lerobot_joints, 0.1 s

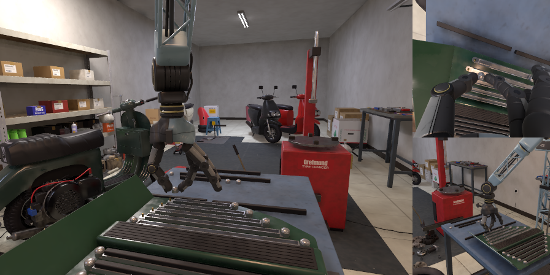R joints -22 89 -40 90 89 40 106, 692 -95 907, 0 0 -100, -99 -12 0, 13, tips 0 -19 176, 30 110 168, 0 17 178, -30 110 167. Torso joints 918. Camera 524 501 1142, 14 -97 -18, -99 -13 -2
{"j1.pos": -22.3, "j2.pos": 89.0, "j3.pos": -40.4, "j4.pos": 90.2, "j5.pos": 88.9, "j6.pos": 40.1, "j7.pos": 105.9, "grip.pos": 8, "thumb_x.pos": 0.0, "thumb_y.pos": -19.4, "thumb_z.pos": 175.8, "index_x.pos": 30.3, "index_y.pos": 110.4, "index_z.pos": 167.8, "middle_x.pos": 0.0, "middle_y.pos": 16.6, "middle_z.pos": 177.9, "ring_x.pos": -30.3, "ring_y.pos": 110.3, "ring_z.pos": 167.4, "t1.pos": 918.3}

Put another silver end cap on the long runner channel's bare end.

{"j1.pos": -24.7, "j2.pos": 90.1, "j3.pos": -41.5, "j4.pos": 85.0, "j5.pos": 85.1, "j6.pos": 41.4, "j7.pos": 114.6, "grip.pos": 0, "thumb_x.pos": 0.0, "thumb_y.pos": -16.2, "thumb_z.pos": 174.9, "index_x.pos": 30.3, "index_y.pos": 110.4, "index_z.pos": 167.7, "middle_x.pos": 0.0, "middle_y.pos": 11.7, "middle_z.pos": 176.4, "ring_x.pos": -30.3, "ring_y.pos": 110.3, "ring_z.pos": 167.3, "t1.pos": 918.3}
